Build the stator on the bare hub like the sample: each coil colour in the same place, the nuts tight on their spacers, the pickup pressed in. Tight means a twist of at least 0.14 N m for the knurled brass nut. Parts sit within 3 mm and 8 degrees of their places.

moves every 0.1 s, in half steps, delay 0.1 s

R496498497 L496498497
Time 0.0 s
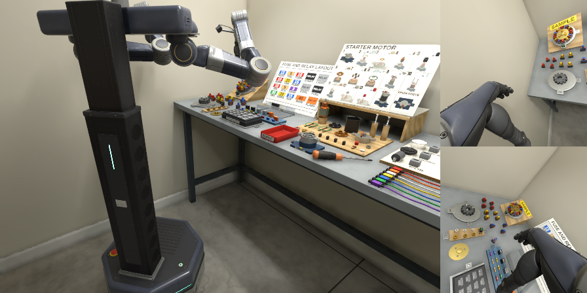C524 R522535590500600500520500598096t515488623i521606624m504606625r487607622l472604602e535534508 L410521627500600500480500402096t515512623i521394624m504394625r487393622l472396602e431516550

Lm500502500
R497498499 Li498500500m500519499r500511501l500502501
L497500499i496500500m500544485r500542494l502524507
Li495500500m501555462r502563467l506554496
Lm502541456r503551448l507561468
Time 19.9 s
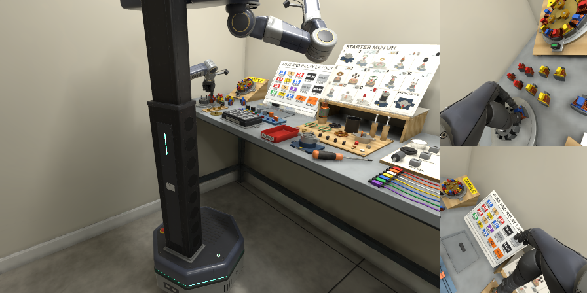C524 R601511576500600500549500587096t515488623i521606624m504606625r487607622l472604602e589510494 L481590657499600507514507401000t515464625i516443626m506455562r490457556l478458551e420561587

Lt500503500i499496500
Lm500500502r500501502l500501501
Li500499499m500501505r500502504l501502503
Lt500500499i500501499m500503506r501504505l501502506
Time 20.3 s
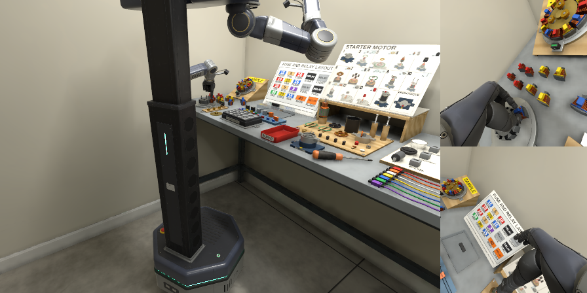C524 R601511576500600500549500587096t515488623i521606624m504606625r487607622l472604602e589510494 L481590657499600507514507401005t515467625i516439626m507455563r490457557l478459552e420561587

Lm500501504r500501506l500501504
L497492499t500502500i499498500m500500502r500500504l500500502
L497476499m500500502r500499503l500500502
L506464508500494500500t500502500m500500502r500500502
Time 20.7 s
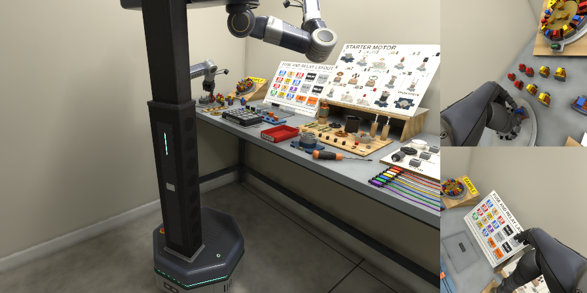C524 R601511576500600500549500587096t515488623i521606624m504606625r487607622l472604602e589510494 L481589657499600507514507401005t515467624i516439626m507457569r490459563l478460556e420561587

L530460530500478500500m500500502r500500502
L555466551500466500500m500500502l501500501
L572484564500462500500m500500502r500500501l501500501
L576504567500464500500m500500502
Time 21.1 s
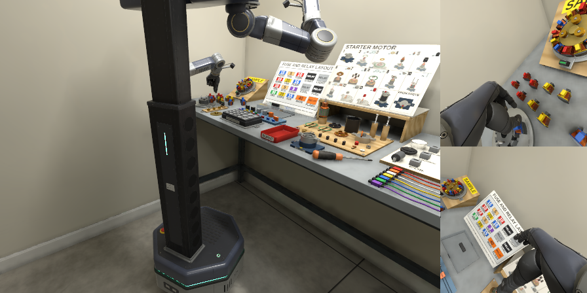C524 R601510576500600500549500587096t515488623i521606624m504606625r487607622l472604602e589510494 L488582664498600507529507405007t515469624i515437626m507457571r490459565l478460558e428555602

L573516562500474500500m500500502l500501501
L561520550500486500500m499500502
L541518538502494499500
L521512525501498497500
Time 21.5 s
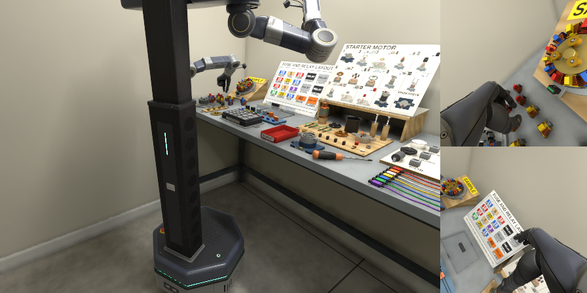C524 R601511576500600500549500587096t515488623i521606624m504606625r487607622l472604602e589510494 L506585678496600505548507413007t515469624i515437626m506457574r490459566l478461559e449541614

L506506513
L499502503
hold
hold
L496516500501500502500
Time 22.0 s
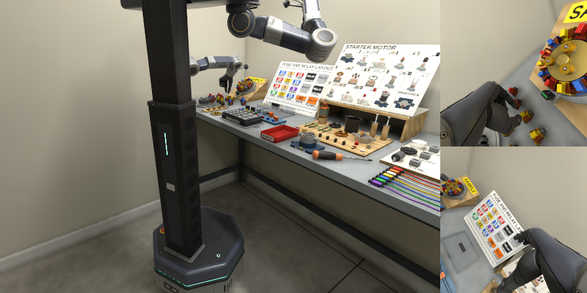C524 R601511576500600500549500587096t515488623i521606624m504606625r487607622l472604602e589510494 L508587681497600505549506413007t515469624i515437626m506457574r490459566l478461560e453538615

L496530500
L496534497
L496530497502500499500t500496500i501505500
L497518499i501506500
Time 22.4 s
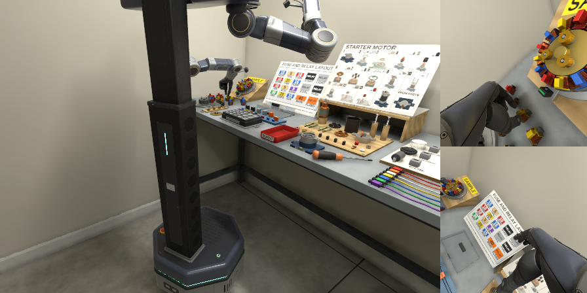C524 R601511576500600500549500587096t515488623i521606624m504606625r487607622l472604602e589510494 L508592681496600506549507413007t515469624i515437626m506457574r490459566l478461560e454539614

L497504499t500496500i501506500
Lt500496500i500506500
Lt500496500i500506500
Lt500498500i500501499
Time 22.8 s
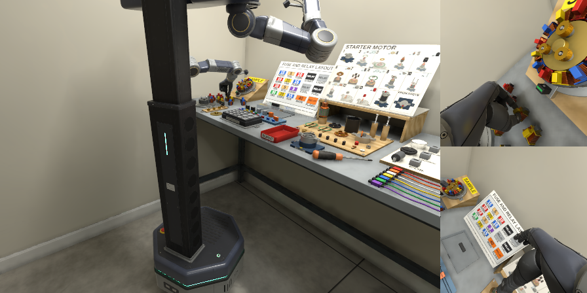C524 R601511576500600500549500587096t515488623i521606624m504606625r487607622l472604602e589510494 L508594681496600506549507413000t515465624i516443626m506457574r490459566l478461560e454539614

Lt500496499i501506498
Lt501492497i502510496m501500497r500500497l501499498
L497496499t501492497e499492507
L497482499t501491497i502511496m500500497r500500497l501499497
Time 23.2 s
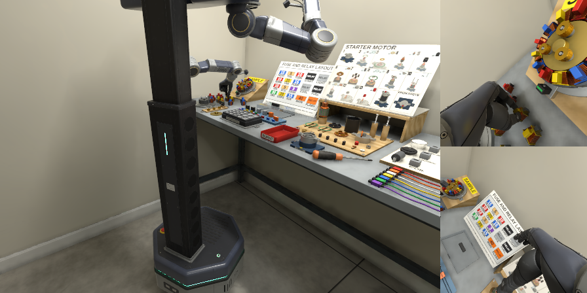C524 R601511576500600500549500587096t515488623i521606624m504606625r487607622l472604602e589510494 L508594681496600506549507413000t515464625i516445626m506457573r490459565l478461559e454539614

L496462500m500500497r500500497
L495432498500502500500i501510497m500500497l501500498
L488412495500506500500m500500497r500500497l500500498
L459430485500518500500
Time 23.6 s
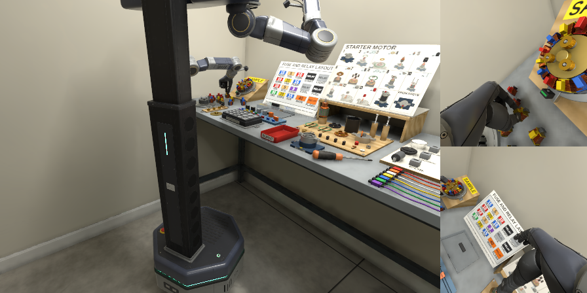C524 R601511576500600500549500587096t515488623i521606624m504606625r487607622l472604602e589510494 L508586681496600507548508413000t515464624i516446626m506457569r490459561l479460556e452538616

L431460474500532500500m500500497r500499497l500500498
L410482467498544501500
L398494461498550501500m500500497r500499498l500499498e380558444
L396498458500552500500e387556422
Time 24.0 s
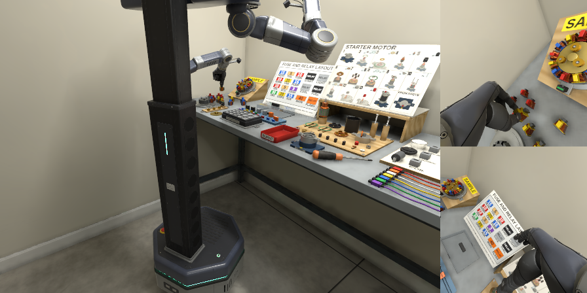C524 R601511576500600500549500587096t515488623i521606624m504606625r487607622l472604602e589510494 L495575676498600507527507404000t515464624i516446626m506457566r490459558l479460553e434547613

L399500459500552500500m500499498r499499498l500499498e409552402
L399498459500552500500e431544389
L399498459498552501500
L411510466498544501500
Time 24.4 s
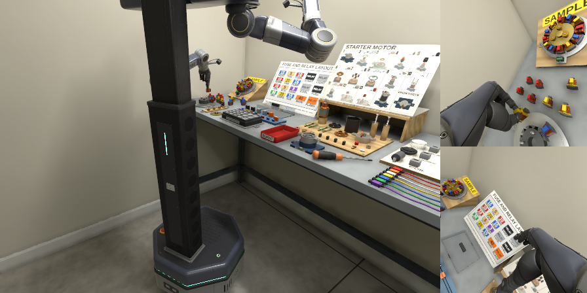C524 R601511576500600500549500587096t515488623i521606624m504606625r487607622l472604602e589510494 L475576668500600507493507401000t515464624i516446626m506456564r490458556l478459552e413559591

L430528477500534500500
L455538487501520502500
L482538496
L496526497
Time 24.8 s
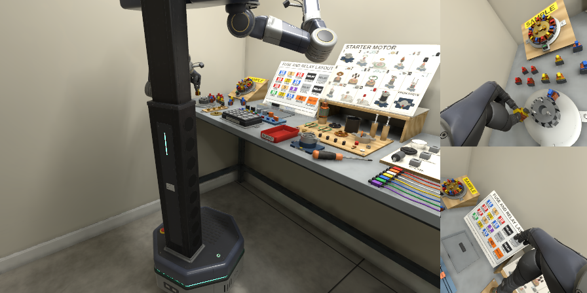C524 R601511576500600500549500587096t515488623i521606624m504606625r487607622l472604602e589510494 L458580661503600507463508407000t515464624i516446626m506456563r490458556l478459551e415564571

hold
hold
hold
L497500499
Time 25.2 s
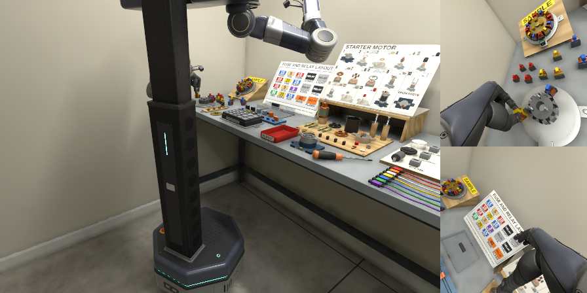C524 R601511576500600500549500587096t515488623i521606624m504606625r487607622l472604602e589510494 L458584661502600507462507408000t515464624i516446626m506456563r490458556l478459551e417564568

hold
L498502501
L496504502
L498504501
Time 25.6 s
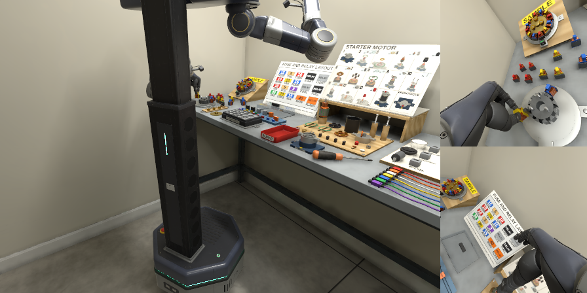C524 R601511576500600500549500587096t515488623i521606624m504606625r487607622l472604602e589510494 L457584661502600507463507408000t515464624i516446626m506456563r490458556l478459551e416564569

L497504499499500498500
L496504497
L496506497
L499508498
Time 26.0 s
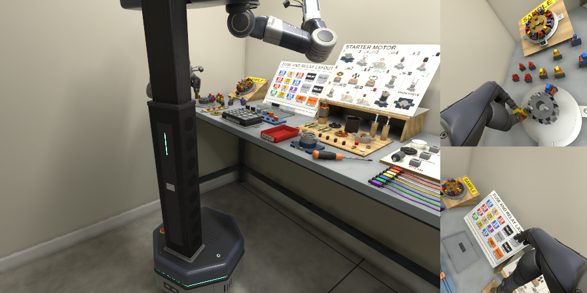C524 R601511576500600500549500587096t515488623i521606624m504606625r487607622l472604602e589510494 L457585662502600506462507408000t515464624i516446626m506456563r490458556l478459551e417564568

L499510498
L497510499
L497510499
L497510499
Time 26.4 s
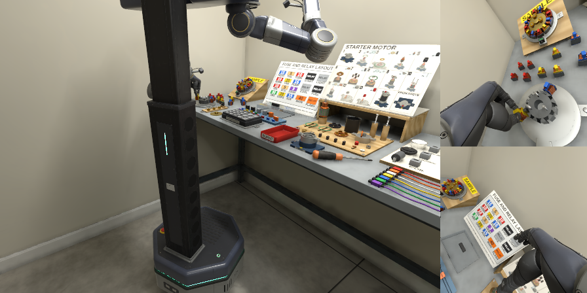C524 R601511576500600500549500587096t515488623i521606624m504606625r487607622l472604602e589510494 L458587662503600506462507408000t515464624i516446626m506456563r490458556l478459551e418564567

L497510499
L497510499
L499508498
hold
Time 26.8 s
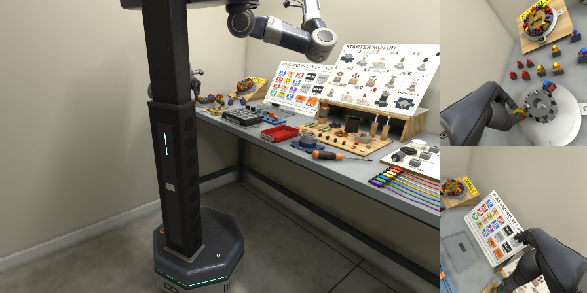C524 R601511576500600500549500587096t515488623i521606624m504606625r487607622l472604602e589510494 L457590662502600506463507408000t515464624i516446626m506456563r490458556l478459551e419564566

hold
hold
Lt501495499i501505499
L496500497t499500500i500501500
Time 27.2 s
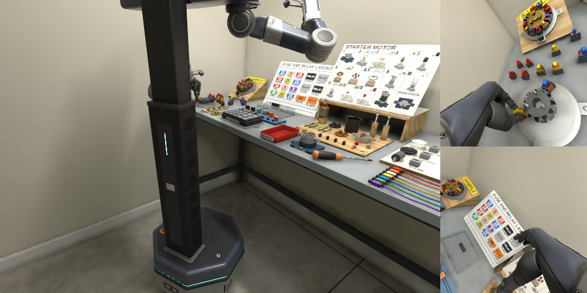C524 R601511576500600500549500587096t515488623i521606624m504606625r487607622l472604602e589510494 L458591662502600506463507408000t515464624i516446626m506456563r490458556l478459551e419565565

Lt500502500i500499500
L497498499t500503500i500498500
Lt500503499i499497499
Lt500502500
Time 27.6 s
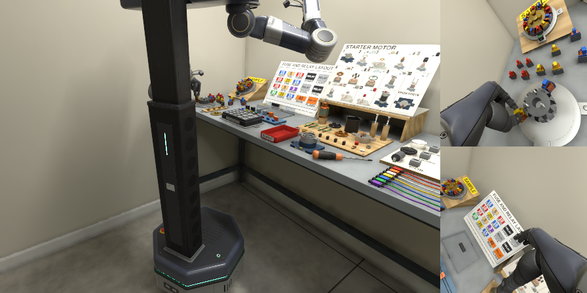C524 R601511576500600500549500587096t515488623i521606624m504606625r487607622l472604602e589510494 L457591662502600506463507408002t515467625i516444626m506456563r490458556l478459551e420565565

Lt501500500i499496500m500501503r500502502l500501502
L497500499t500498500m500501507r500502506l501502505
Lt500498500i500498500l500501504
Lm500500503
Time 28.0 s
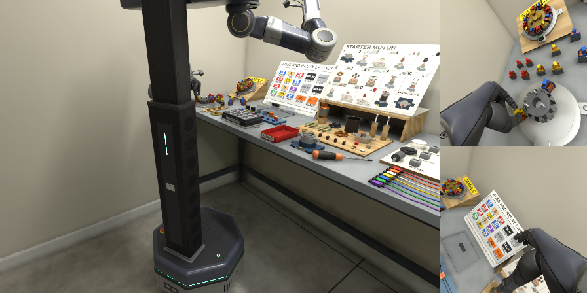C524 R601511576500600500549500587096t515488623i521606624m504606625r487607622l472604602e589510494 L457591662502600506463507408003t515467624i515440626m507457568r490460560l478461555e420565565

L496500497m500500502r500500502l500500502
Lm500500502r500500502
L498490496t500505500i499495500
L499476498m500500502r500500502l501500502
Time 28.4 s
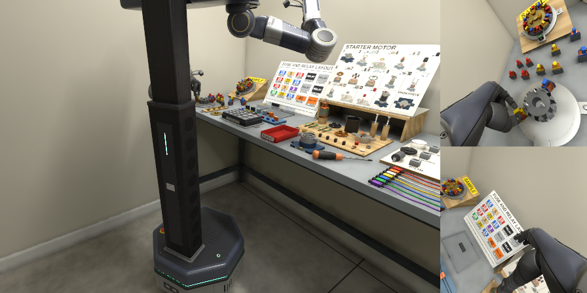C524 R601511576500600500549500587096t515488623i521606624m504606625r487607622l472604602e589510494 L457591661502600506463507408003t515466624i516440626m507457571r490460563l478461557e420565565

L508464503500510500500m500500502r500500502
L526454507502524499500m500500502r500500502
L546462513502540499500l500500501e436476581
L563482520500554500500r500500501e437466598
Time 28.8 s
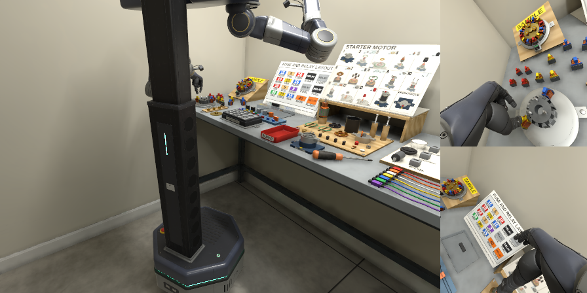C524 R601511576500600500549500587096t515488623i521606624m504606625r487607622l472604602e589510494 L460583662503600507455507411010t515471624i515435626m507457573r490460565l479461559e414563572

L572498524500558500500e459460601
L581508524499554498500
L581514524499542498500l501500500
L579518523501528497500
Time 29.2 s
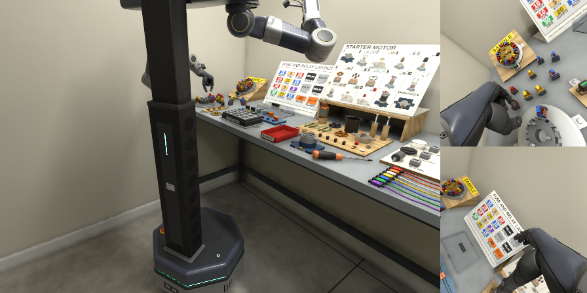C524 R601511576500600500549500587096t515488623i521606624m504606625r487607622l472604602e589510494 L479582668505600504420506440010t515471624i515435626m507457574r490460566l478461559e405555594

L567520518501516497500
L546516511502508499500
L523510506502504499500
L508506503
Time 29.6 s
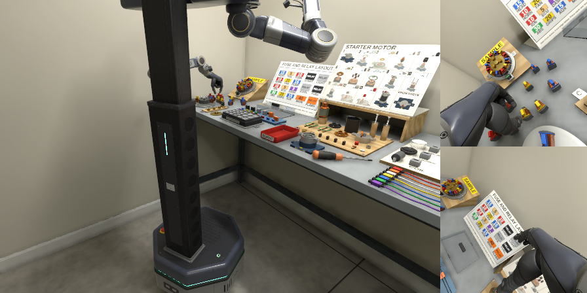C524 R601511576500600500549500587096t515488623i521606624m504606625r487607622l472604602e589510494 L492586671505600504414507450010t515471624i515435626m507457574r490460566l479461559e409550605

hold
hold
hold
L497514499
L497528499
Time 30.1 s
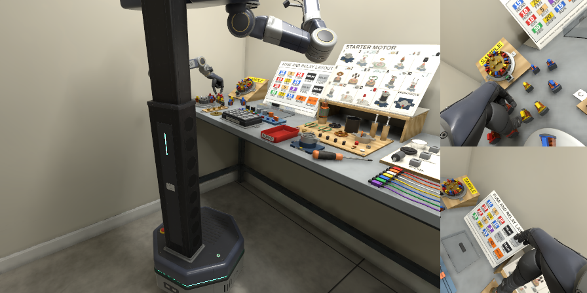C524 R601511576500600500549500587096t515488623i521606624m504606625r487607622l472604602e589510494 L493587672506600504414507450010t515471624i515435626m507457574r490460566l479461559e410550606

L499534498
L499530498t500496500i501505500
L499518498t500495500i501506500
Lt500495500i501506500
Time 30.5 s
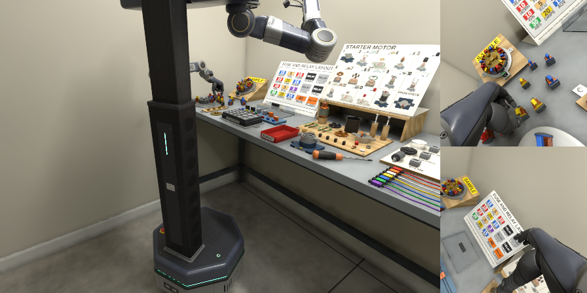C524 R601511576500600500549500587096t515488623i521606624m504606625r487607622l472604602e589510494 L493593672506600504414507450009t515471624i515436626m507457574r490460566l479461559e411551604

Lt500495500i500506500
Lt500499499i500503499
Lt501495498i501506497m500500499r500500499l500500499
L497496499t501491497i502509496m500500497r500500497l500500497
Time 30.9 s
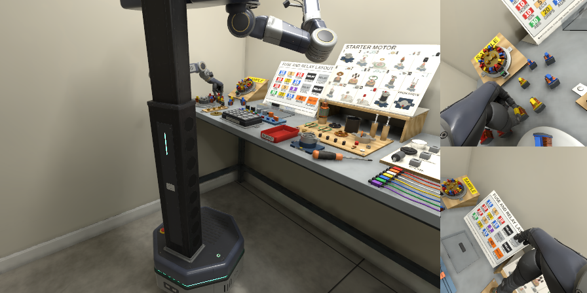C524 R601511576500600500549500587096t515488623i521606624m504606625r487607622l472604602e589510494 L493594672506600504414507450003t515467625i516441626m507457574r490460566l479461559e411551604

L497484499l501500497
L497464499i501507498m500500497r500500497e493490513
L496434497500498500500m500500497r500500497l501499498e490484521
L492414493500494500500m500500497l500500498e488484517
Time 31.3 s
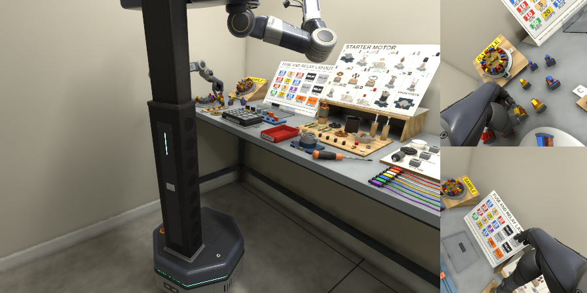C524 R601511576500600500549500587096t515488623i521606624m504606625r487607622l472604602e589510494 L493591672506600504414507450002t515467624i516442625m507457571r490460563l479461557e411550605

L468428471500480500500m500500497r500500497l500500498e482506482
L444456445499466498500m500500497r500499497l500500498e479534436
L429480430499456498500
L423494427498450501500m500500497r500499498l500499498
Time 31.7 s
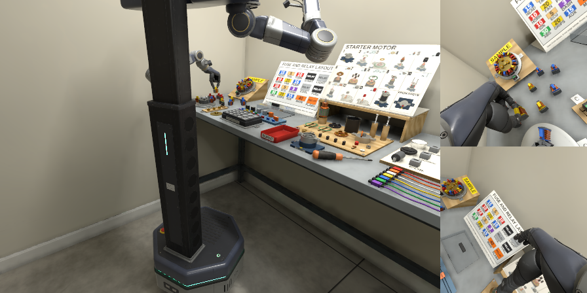C524 R601511577500600500549500587096t515488623i521606624m504606625r487607622l472604602e589510494 L486576666506600505422508438002t515466624i516442625m507456567r490460559l479460554e407553600

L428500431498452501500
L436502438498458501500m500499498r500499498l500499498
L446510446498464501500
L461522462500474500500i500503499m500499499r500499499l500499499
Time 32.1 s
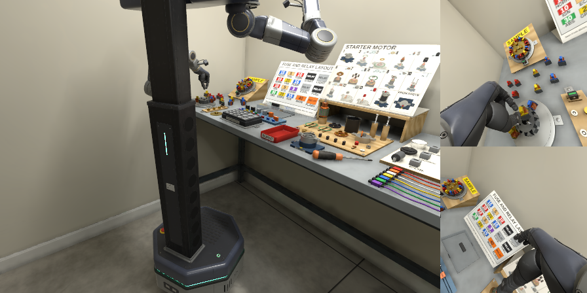C524 R601510576500600500549500587096t515488623i521606624m504606625r487607622l472604602e589510494 L470575651505600507449508415000t516461623i517447624m507456564r490459557l478459552e415564571

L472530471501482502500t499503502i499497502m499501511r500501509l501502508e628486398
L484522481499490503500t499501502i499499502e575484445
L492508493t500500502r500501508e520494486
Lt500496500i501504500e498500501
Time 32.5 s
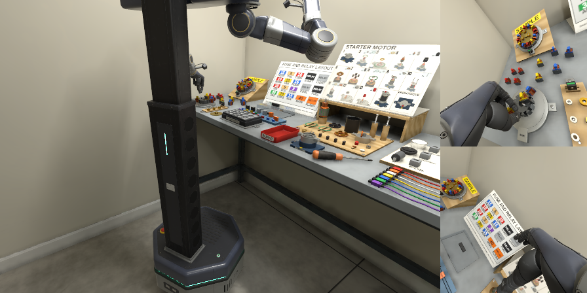C524 R601511576500600500549500587096t515488623i521606624m504606625r487607622l472604602e589510494 L465580645503600507462508408000t515462624i516445625m506457572r490460563l479461557e439563549

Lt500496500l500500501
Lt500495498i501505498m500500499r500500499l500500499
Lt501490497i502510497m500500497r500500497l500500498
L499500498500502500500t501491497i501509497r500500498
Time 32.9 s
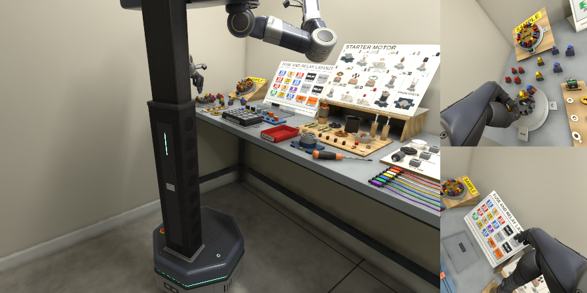C524 R601511576500600500549500587096t515488623i521606624m504606625r487607622l472604602e589510494 L464580645503600507462508408000t515460625i517447626m506457575r490460566l479461559e439562549

L501500502500512500500t500497499i500503499m500500499
L504500504500526500500t500505500i498493500m500500501r500500501l500500501
L513500509500544500500t500509500i498485502m500500502r500500502l500500502
L519502511500556500500i498485502
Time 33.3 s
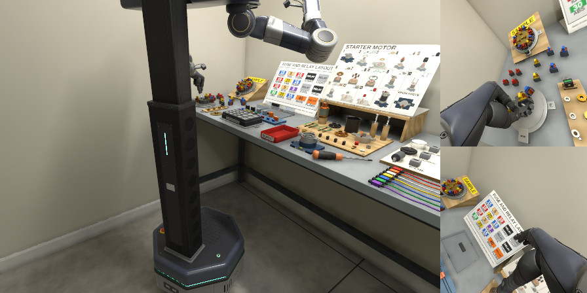C524 R601511576500600500549500587096t515488623i521606624m504606625r487607622l472604602e589510494 L465580646503600507453507412000t515462625i517450625m506457572r490460564l479461558e435564552

L520502513500562500500t500505500i499489500
L523502511499566498500
L523500511499566498500i500498498
L521500512499566498500i500500499
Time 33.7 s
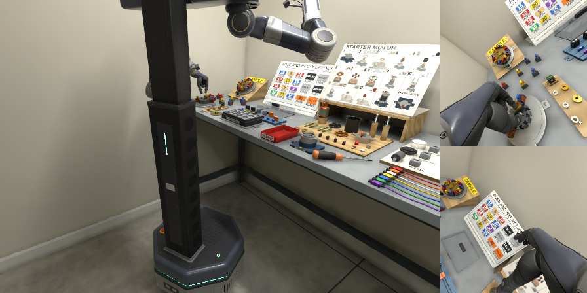C524 R601511576500600500549500587096t515488623i521606624m504606625r487607622l472604602e589510494 L470581648505600504419507442006t515469624i515438627m506457574r490460566l479461559e413563571

L523500511499566498500e445456601
L524500513501566497500
L524500513502566499500
L523500511500566500500
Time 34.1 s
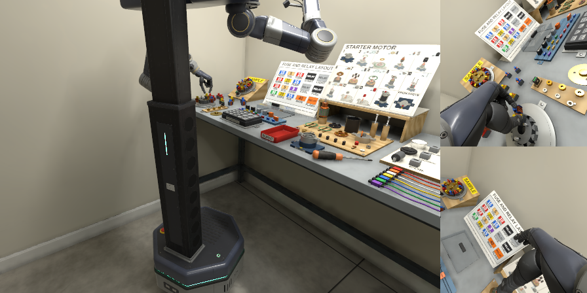C524 R601511576500600500549500587096t515488623i521606624m504606625r487607622l472604602e589510494 L476581651506600501401507490007t515469624i516438626m506457574r490460566l479461559e401554593

L523500511499566498500
L526500512499564498500
L532504515500562500500
L541510520500560500500
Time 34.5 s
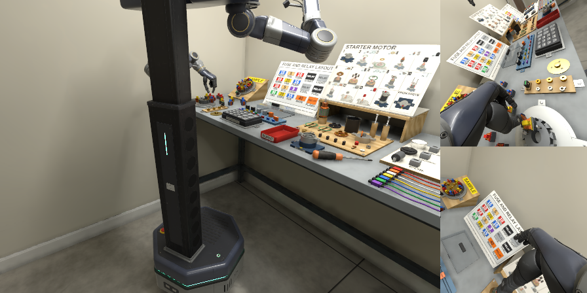C524 R601511576500600500549500587096t515488623i521606624m504606625r487607622l472604602e589510494 L481581654506600497408507539007t515469624i516438626m506457574r490460566l479461559e406543612

L554518527500552500500
L562522530502540499500
L551520522502528499500
L531514513500516500500
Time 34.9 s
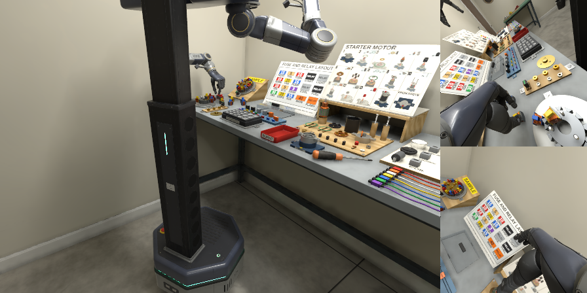C524 R601511576500600500549500587096t515488623i521606624m504606625r487607622l472604602e589510494 L493585660505600495431507572007t515469624i516438626m506457574r490460566l479461559e425531627

L512506505500508500500
L500500500
hold
hold
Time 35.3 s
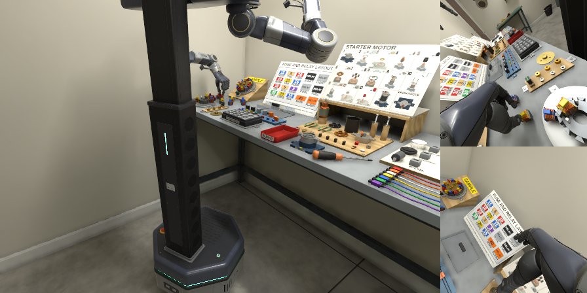C524 R601511576500600500549500587096t515488623i521606624m504606625r487607622l472604602e589510494 L498587661504600494437507577007t515469624i516438626m506457574r490460566l479461559e435527629

L497514499502498499500
L498530496502496499500
L498534496
L498530496
